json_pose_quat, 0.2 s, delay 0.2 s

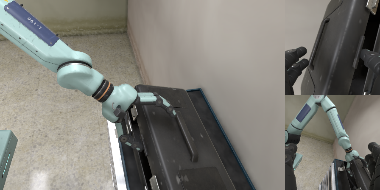R 366 -157 522, 0 98 -19, 95 6 31, 152, tips 0 -92 177, 15 90 178, -15 90 178. L 689 118 247, 76 -27 -59, -64 -45 -62, 117, tips 0 72 176, 15 -67 178, -15 -68 178. Camera 576 -213 794, 13 64 -76, 99 -10 8
{"right": {"position": [0.366, -0.157, 0.522], "rotation": [0.371, -0.450, -0.627, -0.517], "gripper": 0.152, "thumb": [0.000, -0.092, 0.177], "index": [0.015, 0.090, 0.178], "middle": [-0.015, 0.090, 0.178]}, "left": {"position": [0.689, 0.118, 0.247], "rotation": [0.120, -0.729, 0.513, -0.437], "gripper": 0.117, "thumb": [0.000, 0.072, 0.176], "index": [0.015, -0.067, 0.178], "middle": [-0.015, -0.068, 0.178]}}

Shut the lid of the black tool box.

{"right": {"position": [0.367, -0.157, 0.521]}, "left": {"position": [0.673, 0.117, 0.207], "rotation": [0.131, -0.718, 0.515, -0.450], "gripper": 0.112, "thumb": [0.000, 0.067, 0.177], "middle": [-0.015, -0.067, 0.178]}}
